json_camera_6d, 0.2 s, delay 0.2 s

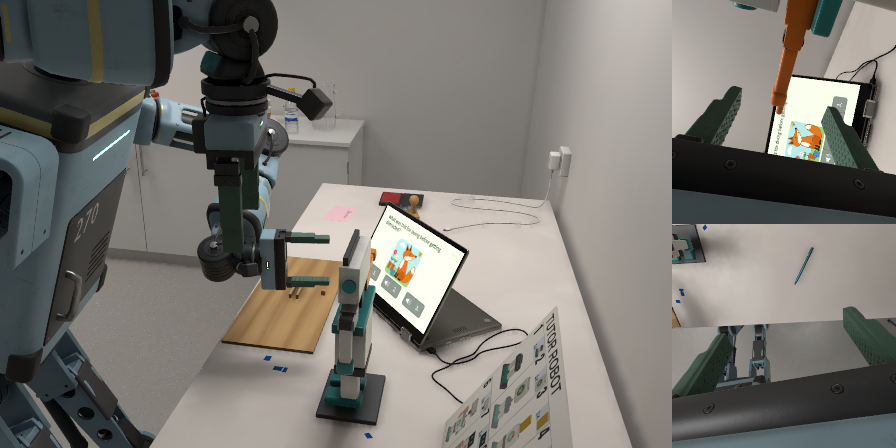R -103 -6 699, -1 92 39, -2 39 -92, 110. L -24 71 1235, 100 2 -2, -1 92 40, 80. Base. Camera 757, 1 -92 -39
{"right": {"position": [-0.103, -0.006, 0.699], "rotation": [1.000, 0.020, -0.011, -0.018, 0.386, -0.922], "gripper": 0.110}, "left": {"position": [-0.024, 0.071, 1.235], "rotation": [-0.024, 0.402, -0.915, -0.007, 0.916, 0.402], "gripper": 0.080}, "base": [0.000, 0.000, 0.000]}

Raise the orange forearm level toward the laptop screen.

{"right": {"position": [-0.103, -0.006, 0.699], "rotation": [1.000, 0.020, -0.011, -0.018, 0.386, -0.922], "gripper": 0.110}, "left": {"position": [-0.043, 0.071, 1.235], "rotation": [-0.020, 0.402, -0.915, -0.005, 0.916, 0.402], "gripper": 0.080}, "base": [0.000, 0.000, 0.000]}
